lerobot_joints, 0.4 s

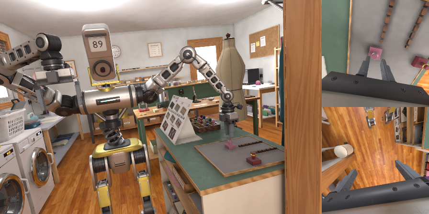R joints 138 35 -105 97 -50 100 -120, 377 -142 385, 0 0 -100, 0 100 0, 110. L joints -26 136 -53 97 -2 34 26, 233 596 89, 0 0 -100, 100 -3 0, 30. Torso joints 475. Base. Camera 1098 59 447, -96 20 -17, 23 97 -12
{"right_j1.pos": 137.8, "right_j2.pos": 35.4, "right_j3.pos": -104.6, "right_j4.pos": 97.2, "right_j5.pos": -50.2, "right_j6.pos": 99.7, "right_j7.pos": -119.8, "right_grip.pos": 100, "left_j1.pos": -26.3, "left_j2.pos": 136.2, "left_j3.pos": -52.9, "left_j4.pos": 96.6, "left_j5.pos": -1.8, "left_j6.pos": 33.7, "left_j7.pos": 25.5, "left_grip.pos": 28, "t1.pos": 474.7, "forward.pos": 0.0, "left.pos": 0.0, "turn_left.pos": 0.0}

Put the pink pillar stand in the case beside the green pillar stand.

{"right_j1.pos": 137.8, "right_j2.pos": 35.4, "right_j3.pos": -104.6, "right_j4.pos": 97.2, "right_j5.pos": -50.3, "right_j6.pos": 99.7, "right_j7.pos": -119.8, "right_grip.pos": 100, "left_j1.pos": -30.8, "left_j2.pos": 131.9, "left_j3.pos": -49.6, "left_j4.pos": 95.0, "left_j5.pos": -2.5, "left_j6.pos": 29.9, "left_j7.pos": 26.0, "left_grip.pos": 28, "t1.pos": 474.8, "forward.pos": 0.2, "left.pos": 0.0, "turn_left.pos": 0.0}
